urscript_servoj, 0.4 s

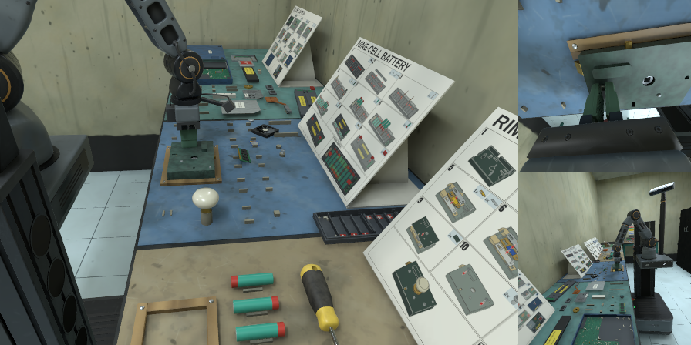R joints 67 26 126 -1 28 21, 201 -331 841, -1 -1 -100, -100 -6 1, 8. Torso joints 479. Base. Camera -597 -371 1225, 85 -15 -51, -15 -99 4
servoj([1.1626, 0.4492, 2.2005, -0.0197, 0.4878, 0.3660])
rq_move(233)
set_torso([0.479])
set_base([0.000, 0.000, 0.0000])

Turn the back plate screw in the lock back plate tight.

servoj([1.1438, 0.4643, 2.1685, -0.0194, 0.5149, 1.2690])
rq_move(255)
